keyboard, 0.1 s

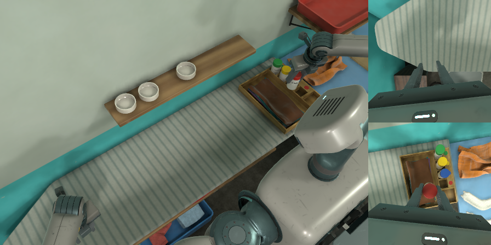R 472 1145 1017, -8 97 25, 96 0 29, 41. L -299 1180 380, -7 99 8, 72 0 69, 45. Base. Camera 1312, 1 82 57, 100 -2 0

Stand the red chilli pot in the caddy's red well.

R> d11 f9 w5 x4
